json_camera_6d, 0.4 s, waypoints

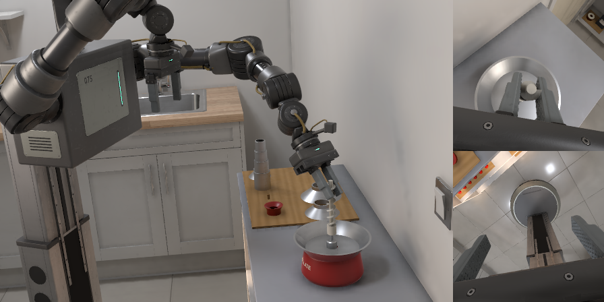R -154 -128 1529, 7 94 32, -37 33 -87, 110. L 255 99 1420, 44 86 -26, -80 25 -54, 20. Base. Camera 791, -7 -94 -32
{"right": {"position": [-0.154, -0.128, 1.529], "rotation": [0.926, 0.056, -0.373, -0.370, 0.325, -0.870], "gripper": 0.110}, "left": {"position": [0.255, 0.099, 1.420], "rotation": [0.404, -0.443, -0.800, -0.803, 0.247, -0.542], "gripper": 0.020}, "base": [0.000, 0.000, 0.000]}

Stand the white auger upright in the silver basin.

{"right": {"position": [-0.154, -0.128, 1.529], "rotation": [0.926, 0.056, -0.373, -0.370, 0.325, -0.870], "gripper": 0.110}, "left": {"position": [0.256, 0.115, 1.426], "rotation": [0.404, -0.444, -0.800, -0.802, 0.249, -0.543], "gripper": 0.010}, "base": [0.000, 0.000, 0.000]}
